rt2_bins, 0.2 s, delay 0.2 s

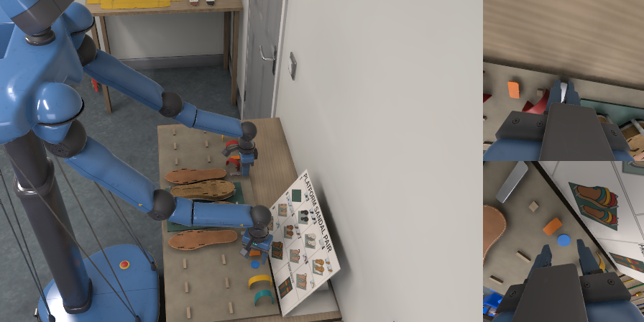R 625 -288 60, 0 0 -100, 87 -49 0, 52. L 654 158 33, 0 0 -100, 2 -100 0, 13. Base. Camera 378 -1263 1526, 13 70 -70, 99 -14 4

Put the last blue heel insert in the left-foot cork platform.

0 128 128 128 128 128 128 114 125 127 149 128 128 128 255 128 128 128
